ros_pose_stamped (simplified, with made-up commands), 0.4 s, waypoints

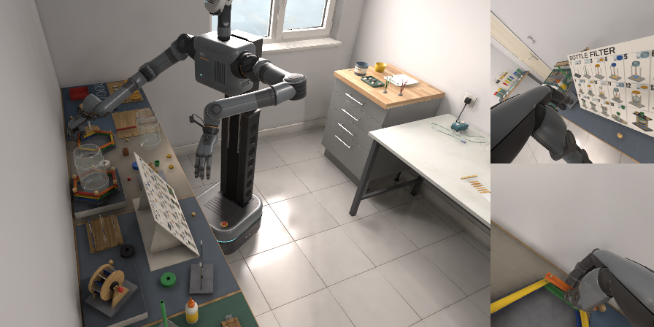R 639 -498 65, 1 -1 -100, 87 -48 1, 4, tips 17 37 123, 24 58 125, 6 58 123, -14 43 56. L 544 341 272, 0 1 -100, -87 -50 0, 96, tips 17 13 122, 29 -106 123, 6 -107 125, -18 -107 121. Base. Camera 1332 1135 1143, -64 -47 -61, -63 78 6
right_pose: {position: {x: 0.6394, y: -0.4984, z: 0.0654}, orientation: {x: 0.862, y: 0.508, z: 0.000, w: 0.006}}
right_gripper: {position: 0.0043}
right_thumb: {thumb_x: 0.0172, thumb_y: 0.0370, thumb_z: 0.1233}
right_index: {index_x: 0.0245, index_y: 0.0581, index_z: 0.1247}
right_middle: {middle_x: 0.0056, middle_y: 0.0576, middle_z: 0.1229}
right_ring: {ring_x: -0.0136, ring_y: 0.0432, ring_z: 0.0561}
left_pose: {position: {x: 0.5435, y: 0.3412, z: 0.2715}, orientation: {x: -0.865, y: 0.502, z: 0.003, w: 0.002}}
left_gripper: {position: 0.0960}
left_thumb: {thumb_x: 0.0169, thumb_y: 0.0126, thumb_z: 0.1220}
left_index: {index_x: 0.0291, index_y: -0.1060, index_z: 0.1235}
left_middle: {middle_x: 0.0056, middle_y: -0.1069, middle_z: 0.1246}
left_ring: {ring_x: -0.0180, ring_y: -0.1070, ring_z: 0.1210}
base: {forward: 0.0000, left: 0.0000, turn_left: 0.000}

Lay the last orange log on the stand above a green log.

right_pose: {position: {x: 0.6397, y: -0.4990, z: 0.0613}, orientation: {x: 0.861, y: 0.508, z: -0.001, w: 0.005}}
right_gripper: {position: 0.0000}
right_thumb: {thumb_x: 0.0234, thumb_y: 0.0716, thumb_z: 0.1059}
right_index: {index_x: 0.0225, index_y: 0.0374, index_z: 0.1155}
right_middle: {middle_x: 0.0056, middle_y: 0.0423, middle_z: 0.1154}
right_ring: {ring_x: -0.0135, ring_y: 0.0433, ring_z: 0.0562}
left_pose: {position: {x: 0.5440, y: 0.3403, z: 0.2716}, orientation: {x: -0.865, y: 0.502, z: 0.004, w: 0.002}}
